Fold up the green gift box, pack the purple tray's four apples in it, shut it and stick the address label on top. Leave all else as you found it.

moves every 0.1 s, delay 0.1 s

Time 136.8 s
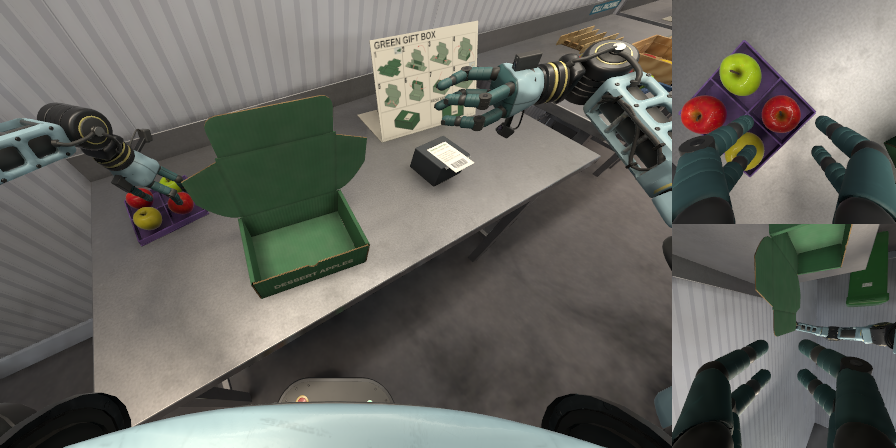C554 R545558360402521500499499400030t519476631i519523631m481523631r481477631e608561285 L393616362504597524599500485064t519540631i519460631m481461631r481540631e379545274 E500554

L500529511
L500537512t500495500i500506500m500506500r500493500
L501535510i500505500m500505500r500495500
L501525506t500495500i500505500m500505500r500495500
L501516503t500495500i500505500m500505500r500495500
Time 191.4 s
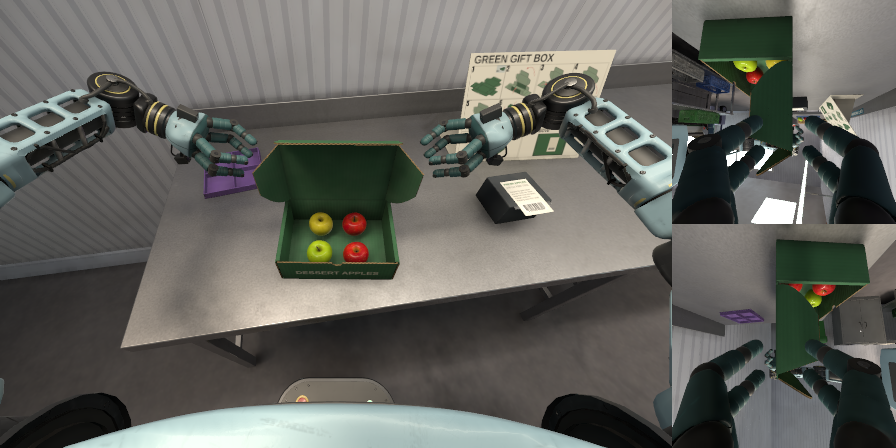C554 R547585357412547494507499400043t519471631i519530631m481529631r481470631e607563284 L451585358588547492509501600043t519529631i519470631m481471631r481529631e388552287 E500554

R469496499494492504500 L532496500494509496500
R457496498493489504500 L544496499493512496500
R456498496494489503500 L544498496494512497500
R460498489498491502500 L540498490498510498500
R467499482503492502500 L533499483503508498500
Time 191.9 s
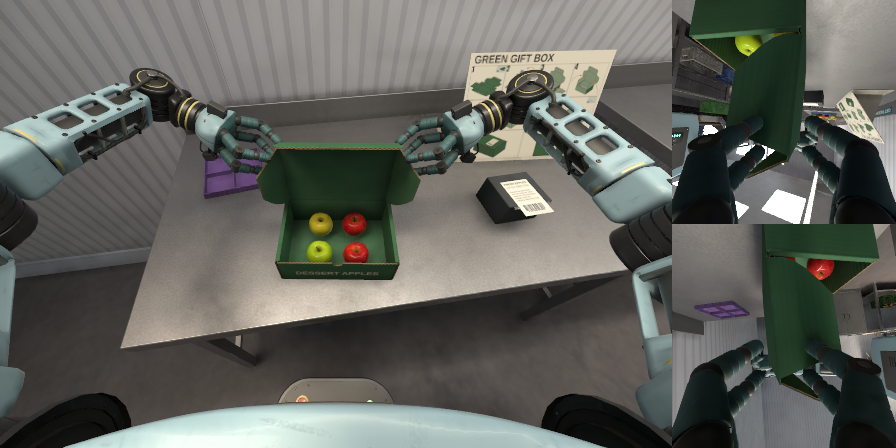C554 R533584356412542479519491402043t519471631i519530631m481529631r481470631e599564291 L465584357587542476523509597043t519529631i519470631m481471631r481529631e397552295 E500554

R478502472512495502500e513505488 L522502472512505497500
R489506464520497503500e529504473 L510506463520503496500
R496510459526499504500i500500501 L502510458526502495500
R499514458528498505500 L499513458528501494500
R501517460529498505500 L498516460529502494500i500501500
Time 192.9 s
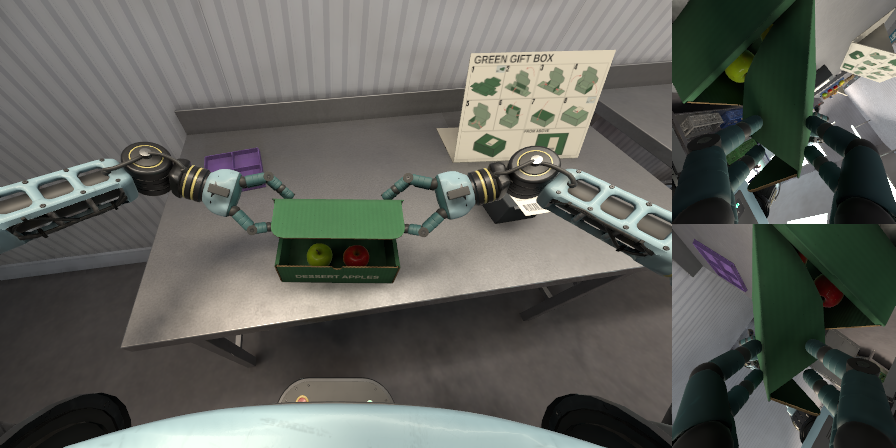C554 R526596329409541499527559423044t519470631i519530631m481529631r481469632e617567267 L471596330591540496529441576044t519530631i519470631m481471631r481531631e378557273 E500554

R500522482521497503500 L499522482520504497500
R500511491511498501500r500503499 L500511491510502499500
hold
Lr500497499
Lt499499500
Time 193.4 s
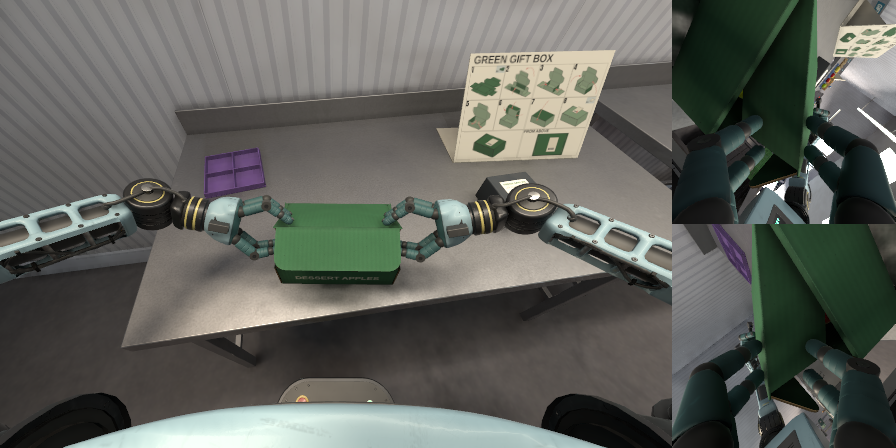C554 R526603324407537505527575440044t519470631i519530631m481529631r481470631e620568259 L471603325593538501530425559044t519530631i519470631m481471631r481530631e375560266 E500554

Ri500497499 Li500502500
Lt499499501
R500499498 L500499498r500498500
R500498497 L500498497
hold
Lt501500500
hold
Lt501500499i500503500
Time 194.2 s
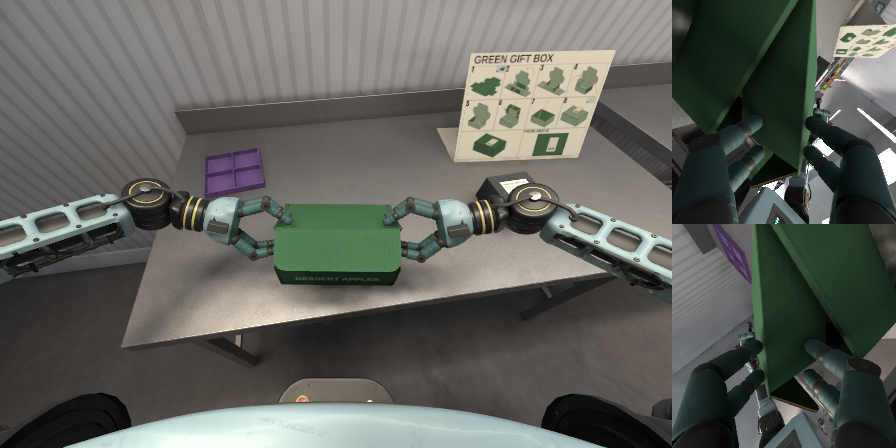C554 R526603323407538505528575440043t519470631i519530631m481529631r481470631e620567259 L471603324593538501530425559044t519530631i519470631m481471631r481530631e375560266 E500554

hold
R505497500i500497500 L500498498498502502500t500504499i500499500m500496500r500502500
R521490503500501499500 L499496496491509510500i500498500
R533480511500504497500 L497493494483514517500t500506500i500494500m500493500r500506500
R529469528500509494500 L497492495474514519500i500493500r500506500
R514464543503510489500t500498500i500503500m500502500r500497500 L498491497468510517500t500506500i500490500m500493500r500508500
R493471554509504479500i500504500 L499490500463506514500t500505500i500494500r500505500
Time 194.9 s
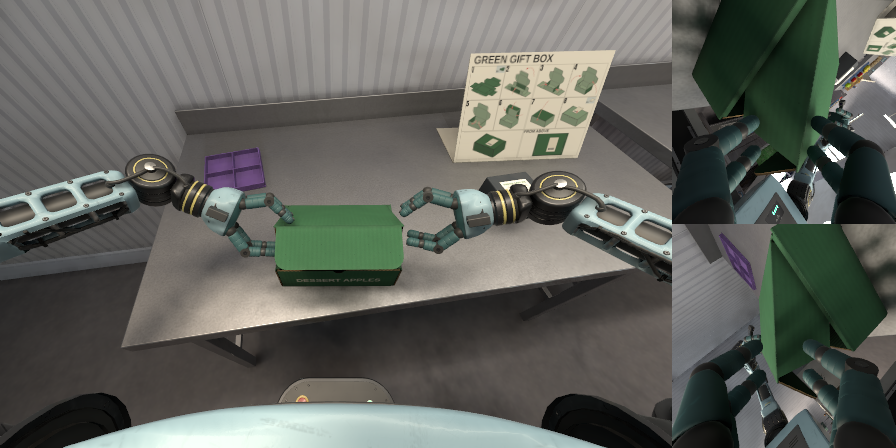C554 R534597327409541509527574439041t519470631i519527631m481529631r481472631e622563257 L470601323585550482548442566055t519536631i519465631m481465631r481535631e378557273 E500554

R476484558516495469500t500496500i500506500m500505500r500494500 L500489501461503511500t500506500i500494500m500494500r500505500
R460501555520485461500i500505500m500504500e453503583 L501488503460500507500i500497500e525499530
R447514549521478458500t500495500i500505500m500505500r500495500 L502488503459498504500t500505500i500496500m500495500r500505500e523502527
R437525542518473458500t500497500i500504500 L502488505459497503500t500504500i500497500
R431531538515472461500t500496500i500504500m500504500r500496500 L502489504461495502500t500505500i500496500m500496500r500505500
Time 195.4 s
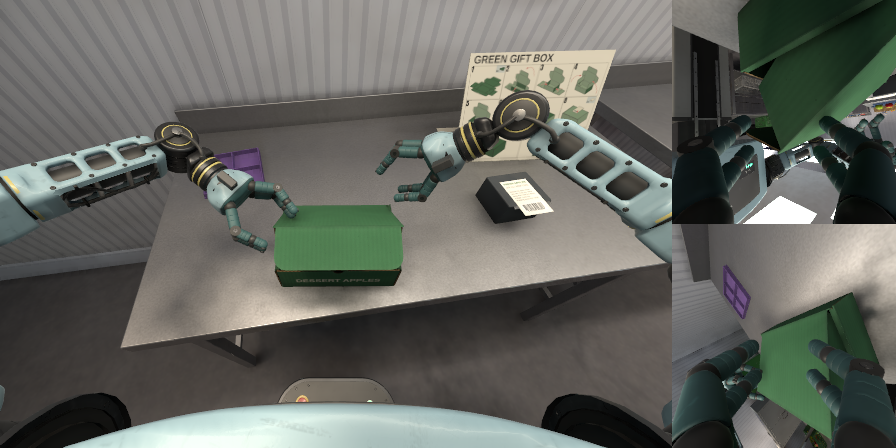C554 R525593351433573512564565459052t519466631i519534631m481534631r481466631e607565284 L469596323576542451556494583071t519545631i519458631m481458631r481542631e387556286 E500554

R429535536511473464500i500503500 L504491502467489502500m500497500r500503500
R435533531508476470500 L508493498475482502500t499504500i500496500m500496500r500503500
R457521519505484480500 L512494493485474504500
L514495490493473505500
L512496492497480504500t500500501
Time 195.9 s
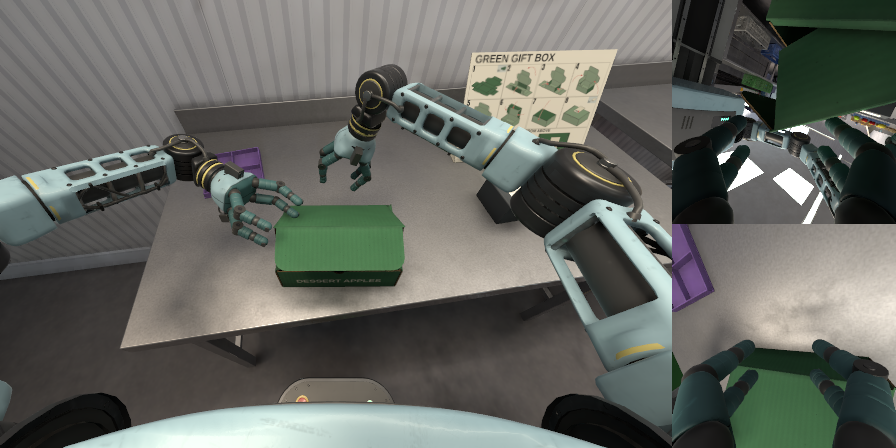C554 R499607366472596506596528498059t519462631i519537631m481537631r481462631e568559307 L473592323586521453538535585082t518551631i519453631m481453631r481547631e388558285 E500554

R502500498 Lt501498501
L504500499t501497501
Lt501496500
hold
R500505497 L502500497501499500500t501497500
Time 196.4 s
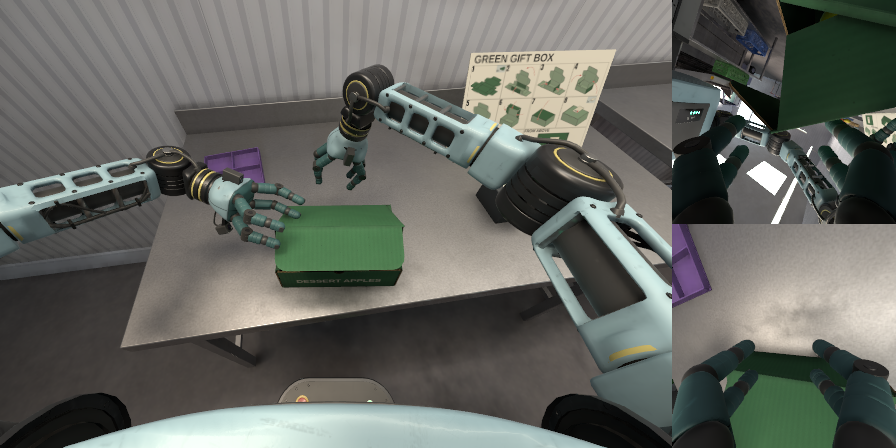C554 R497608367474596507597526500059t519462631i519537631m481538631r481462631e565559308 L475592322592523468522538590082t518550631i519452631m481452631r481547631e382557279 E500554

R500520494 L505500492505495502500
R500534491500499500500 L508500489509492503500
R500537489 L509501487511490504500t501497500
R501531489 L509501488511489503500
R501523489501499500500 L508501489511488503500
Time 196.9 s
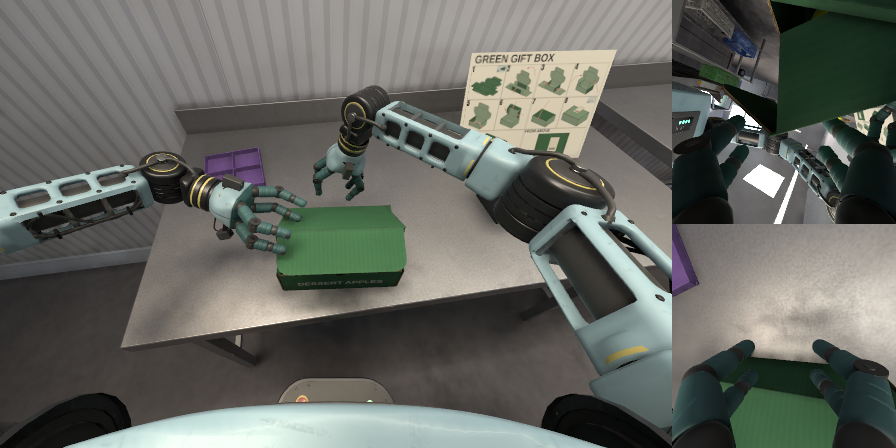C554 R497619364475596506597525501059t519462631i519537631m481538631r481462631e566564307 L478592320594529480512529595080t519548631i519452631m481452631r481547631e378556273 E500554

R501515490 L507502491512489503500t500499500
R501508492 L505504494516493502500
L503506498518497501500
L501508501518500501500
R501500499 L500509503516500501500t499501500
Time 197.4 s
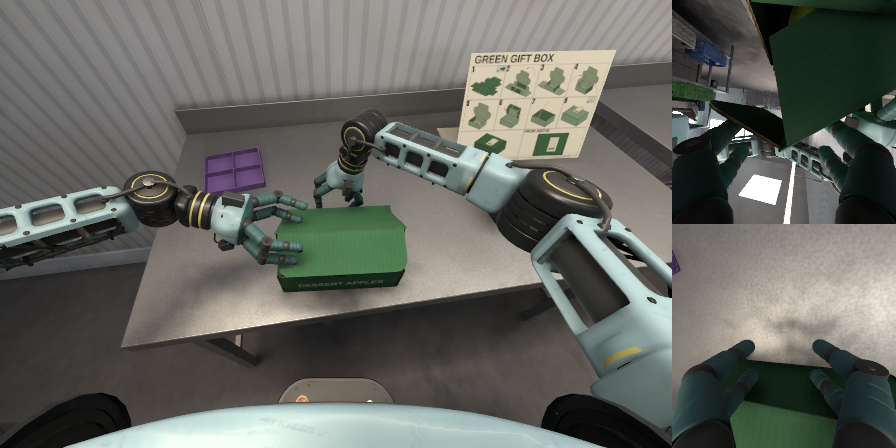C554 R497624361474596507597525502059t519462631i519537631m481538631r481462631e568566306 L480594318594533497500510600079t519547631i519452631m481452631r481547631e375556267 E500554

L501510504514500501500
R501499498 L501510504512500500500i500501500
L501510505509500500500
L501511506506500500500
L501512508504500500500i500503500e504501509
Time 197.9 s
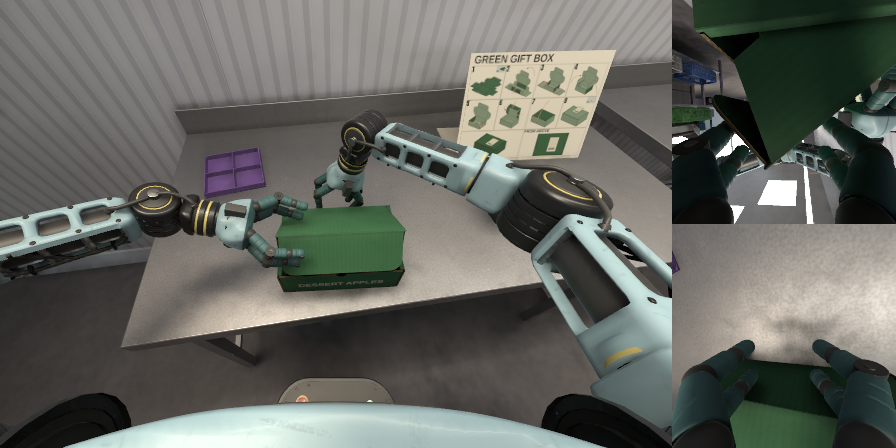C554 R497624361474596507597525502059t519462631i519537631m481538631r481462631e568567306 L480598320594534504500490599082t518548631i519450631m481452631r481547631e375558267 E500554

L501513509i500504500e505503510
L501513510i500505500
L501513509500499500500i500506500
L501510507i500507501
L501507505i500508501
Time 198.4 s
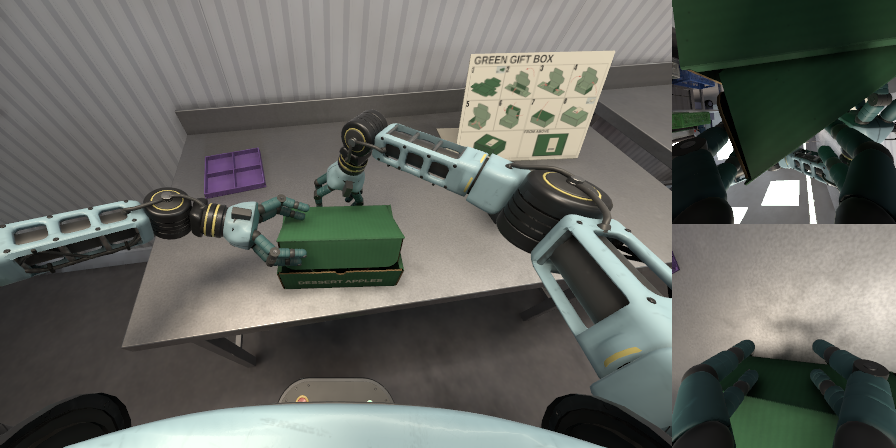C554 R497624361475596507597525502059t519462631i519537631m481538631r481462631e568567306 L480605324594533504500487599083t518548631i519448630m481452631r481547631e377560271 E500554

L501506503503500500500
L501507500505500500500i500509501
L501509497508500500500t501500500
L500509494508500500500i500510501
L501506492504500500500
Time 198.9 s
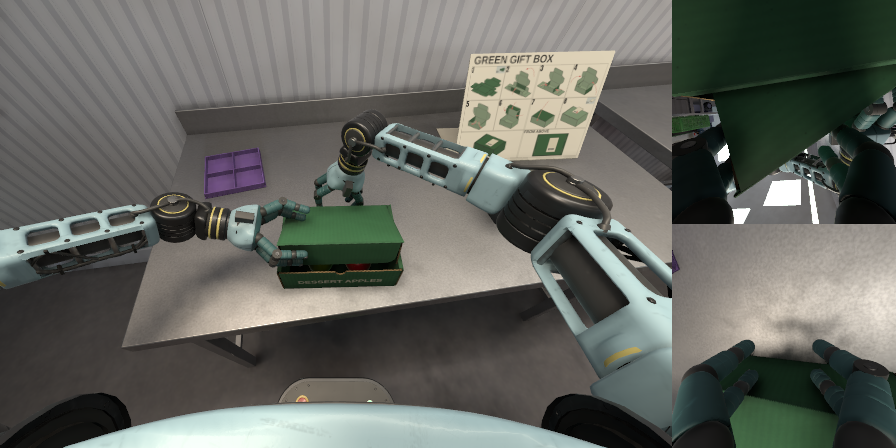C554 R497624361474596507597525502059t519462631i519537631m481538631r481462631e568567306 L480608325594533506500481598082t518548631i519450630m481452631r481547631e377562270 E500554

L501502492498500500500
L501500492493500501500i500508501
L501501493489500501500i500508501
L501502494485500501500t501497501
L501503496482500500500t501492501m500507500r500494500
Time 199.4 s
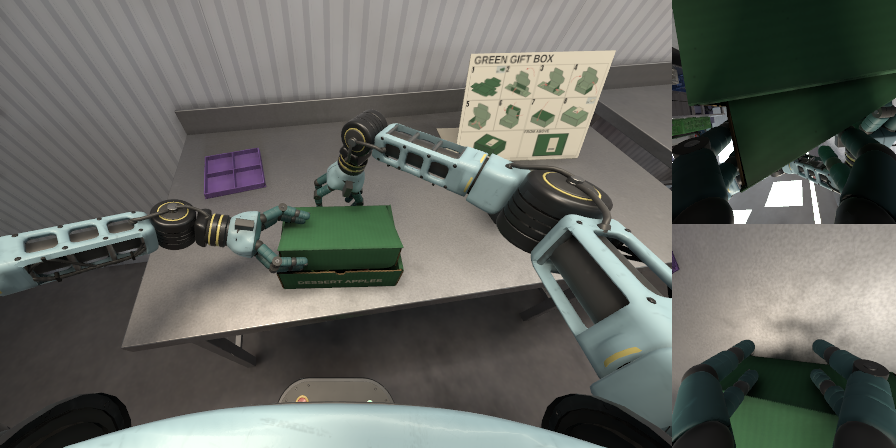C554 R497624361474596507597525502059t519462631i519537631m481538631r481462631e568567306 L480609322594533505500485599086t518554630i519453631m481452631r481547631e377562269 E500554

L500504497484500500500t501486502i500514500m500514500r500487500
L501506498488500500500t501480502i500524499m500523499r500478499
L501507497491500500500t501479501i500525498m500519498r500481498
L501509497492500500500t502484502i500518500m500506500r500494500
L501510497t503487502i500513500m500494501r500506501
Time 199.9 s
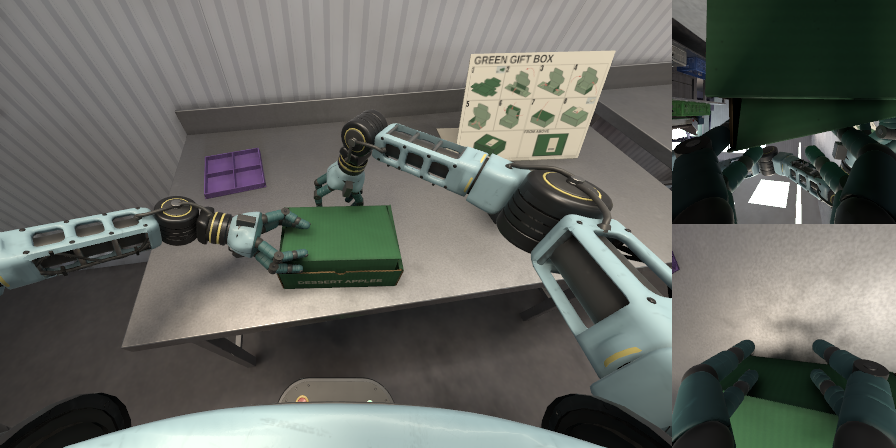C554 R497624361474596507597525502059t519462631i519537631m481538631r481462631e568567306 L479610322594534500500501600085t516555630i519454631m481471630r481529631e378562272 E500554

L501510497t503490501i500509500m500488501r500512501
Lt503491502i500507500m500488501r500512501
Lt503493501i500506500m500491500r500509500
Li500505500m500493500r500507500
Li500496499m500492499r500508499
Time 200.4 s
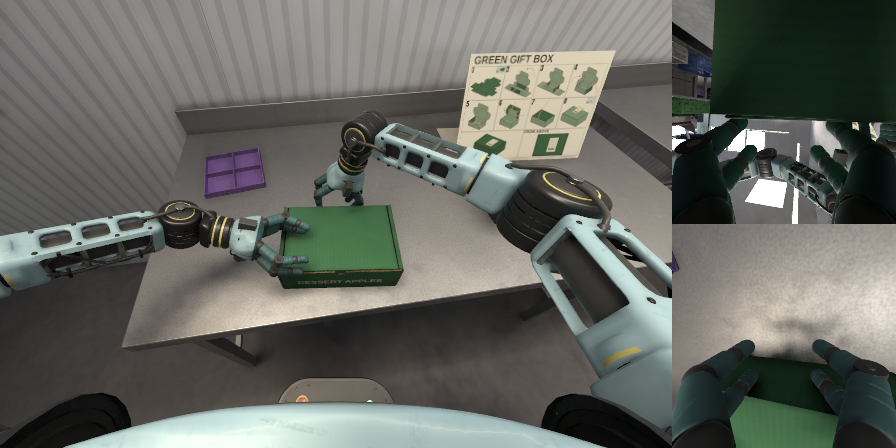C554 R497624361474596507597525502059t519462631i519537631m481538631r481462631e568567306 L479613321594534499500504600079t517551631i519456631m481461632r481540632e379563272 E500554

Li500495500m500493500
Lt502496501
hold
Lt502495500
R502500498 Lt503494500r500501500
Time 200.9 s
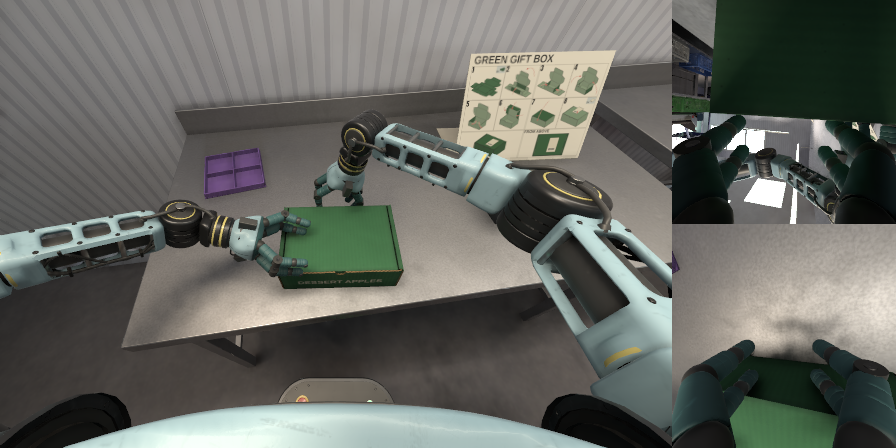C554 R497624361474596507597525502059t519462631i519537631m481538631r481462631e568567306 L479613321594534498500506600083t517551631i519452631m481452631r481547631e379563272 E500554

hold
Lt503495501
hold
hold
R503479504500499501500 L501485497t502496500
R508459509 L501471498500500501500t501493500i500504500m500504500r500495500
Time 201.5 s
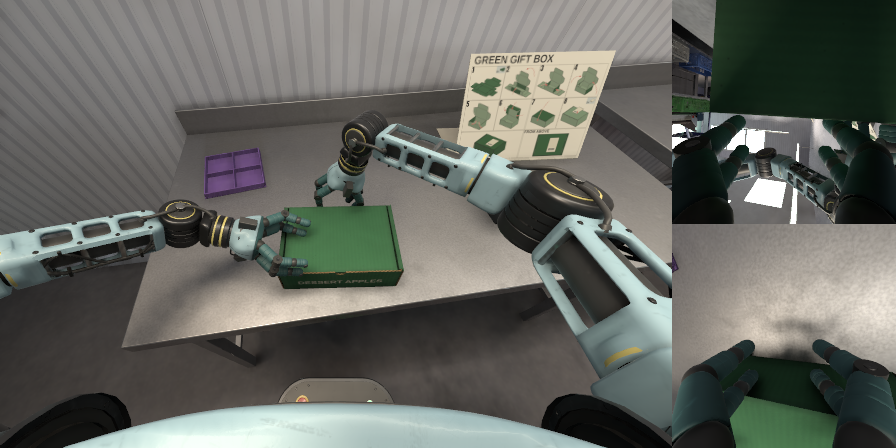C554 R497624361475596507597525502059t519462631i519537631m481538631r481462631e568567306 L479613321594534498500506600079t519548631i519452631m481452631r481548631e379563272 E500554

R524448508501501501500 L502467502511503504500t499496500
R541454501503506501500t500501500i500499500m500499500r500501500 L502476507523508508500t498493500i500510500m500509500r500490500
R561470492505512502500t500505500i500492500m500492500r500508500 L503486511536514512500t499495500i500511500m500511500r500495500e503487509
R575485486507518503500t500504500i500497500m500496500r500504500 L503491514544518515500t500491500i500511500m500511500r500490500e505486512
R583495481508522504500t500507499i500490499m500490499r500510499 L503494515547521517500t500488500i500512500m500511500r500488500
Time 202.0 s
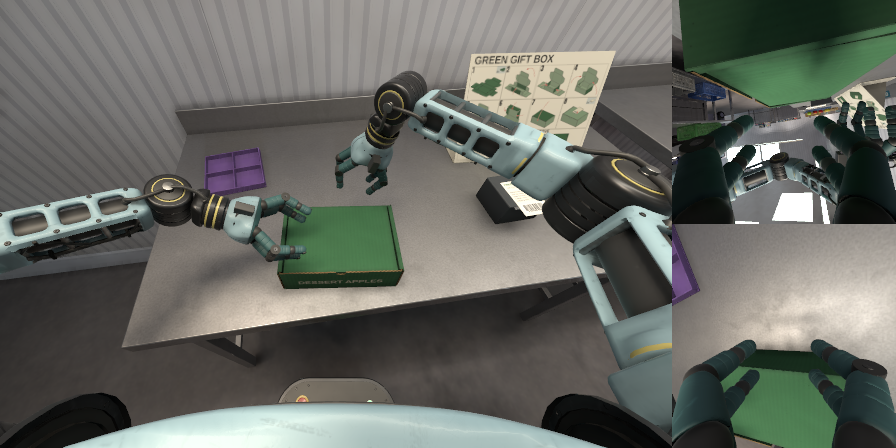C554 R513607362473595513596527496053t519465631i519534631m481534631r481466631e580560304 L480603324590543500511477597060t519538631i519462631m481462631r481540631e378557272 E500554

R585498480508524505500t500502500i500499500m500499500r500501500 L501495516547524519500t500488500i500512500m500512500r500488500
R584500479508524506500t500505499i500493499m500493499r500507499 L499498518546526520500t500488500i500512500m500512500r500488500
R583502479509524507500t500500501i500500501m500499500r500500501 L498501521545529520500t500494500i500506500m500506500r500495500
R583503480509525508500t500504500i500494500m500494500r500506500 L497507525543531520500t500494500i500506500m500506500r500495500
R584503480510525510500t500500501i500501500m500500501r500500501 L496510527539531520500t500494500i500506500m500506500r500495500
